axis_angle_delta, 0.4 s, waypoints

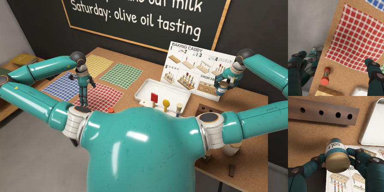R 452 -412 196, 26 3 -97, 22 97 9, 43, tips 0 -30 145, 12 30 147, -12 30 147. L 380 338 146, -1 0 -100, 100 -9 -1, 126, tips 0 75 145, 12 -74 147, -12 -74 147. Base. Camera -278 -31 828, 70 6 -71, 8 -100 0

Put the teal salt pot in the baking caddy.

right position: 0.0 0.0 0.1; rotation: -0.68 0.73 0.00 0.4; gripper: 2.8; thumb: 0.0 2.2 -0.7; index: 0.0 -1.8 -0.5; middle: 0.0 -1.8 -0.5
left position: 0.0 0.0 0.0
base: -2.5 1.7 -4.7
